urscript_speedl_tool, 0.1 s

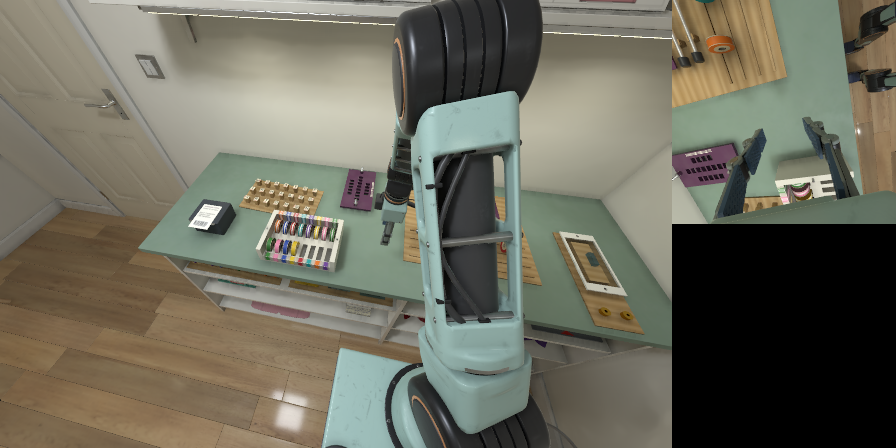R 162 624 476, 2 99 12, -19 13 -97, 66. Base. Camera 1564, 0 78 63, 100 0 0

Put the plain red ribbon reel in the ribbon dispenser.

speedl(in_tool([0.234, -0.048, 0.002, 0.08, -0.05, 0.08]), a=5)
rq_move(133)
set_base([0.000, 0.000, 0.00])
